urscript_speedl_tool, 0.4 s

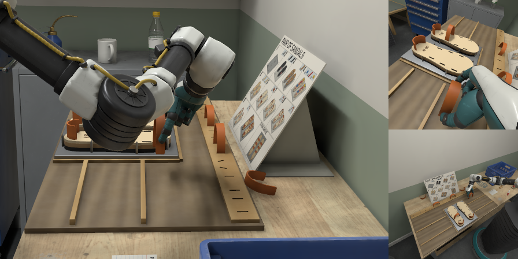R -62 417 1357, -40 91 -12, -16 7 99, 41, tips 15 9 124, 15 85 125, 6 45 62, -10 42 56, -22 42 51. Base. Camera 525, 1 29 96, 100 -3 0

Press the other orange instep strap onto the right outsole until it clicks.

speedl(in_tool([0.126, 0.187, 0.031, -0.05, -0.06, 0.03]), a=5)
rq_move(188)
set_thumb([0.000, 0.000, 0.000])
set_index([0.000, 0.000, 0.000])
set_middle([0.000, 0.000, 0.000])
set_ring([0.000, 0.000, 0.000])
set_little([0.000, 0.000, 0.000])
set_base([0.000, 0.000, 0.000])
